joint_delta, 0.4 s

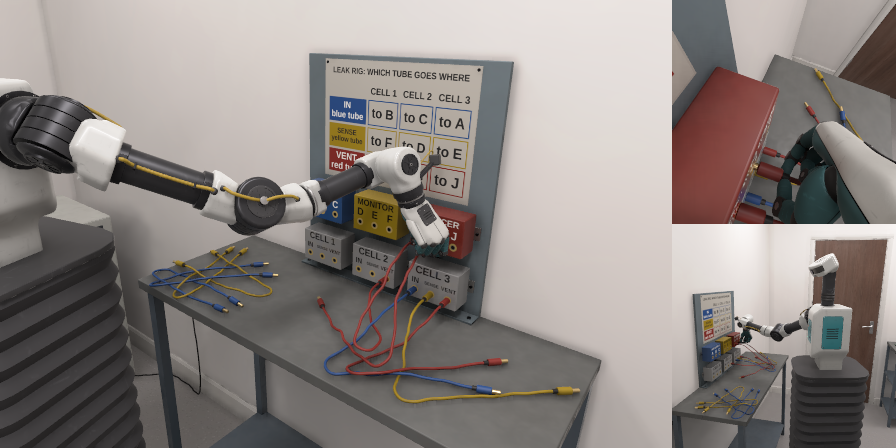R joints 46 44 48 14 -85 91, 488 -680 181, 41 20 -89, -34 -87 -35, 0, tips 15 36 106, 19 55 108, 7 45 63, -10 43 56, -22 42 51. Torso joints 442. Base. Camera -539 -893 636, 86 36 -36, 39 -92 1

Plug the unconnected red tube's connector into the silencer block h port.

R539483454472521490501t504510495i502490494m500500500r500500500l501499501 B500500500
